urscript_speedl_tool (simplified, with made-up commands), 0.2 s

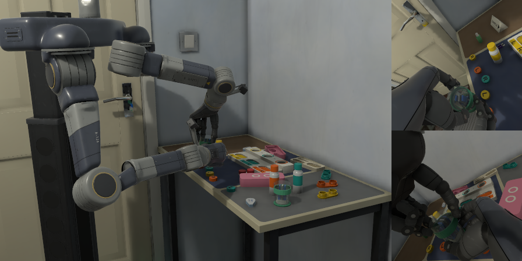R 27 387 1345, -24 27 93, 97 0 25, 36, tips 17 19 124, 21 70 125, 4 68 125, -13 64 121, -28 65 110. L 28 348 1345, 0 100 0, 56 0 -83, 51, tips 17 -20 124, 22 -87 129, 5 -84 125, -10 -43 56, -22 -42 50. Base. Camera 495, -1 23 97, 100 4 0

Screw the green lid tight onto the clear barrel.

right: speedl(in_tool([0.000, 0.000, 0.000, 0.00, 0.00, 0.00]), a=5)
right: rq_move(199)
right: set_thumb([-0.008, -0.043, 0.030])
right: set_index([0.000, 0.022, 0.013])
right: set_middle([-0.002, 0.017, 0.010])
right: set_ring([0.000, 0.000, 0.000])
right: set_little([0.000, 0.000, 0.000])
left: speedl(in_tool([0.002, -0.014, -0.001, -0.01, -0.01, -0.41]), a=5)
left: rq_move(63)
left: set_thumb([-0.006, 0.027, 0.002])
left: set_index([0.007, -0.057, -0.014])
left: set_middle([0.000, 0.000, 0.000])
left: set_ring([0.000, 0.007, 0.020])
left: set_little([0.001, 0.004, 0.014])
set_base([0.000, 0.000, 0.00])
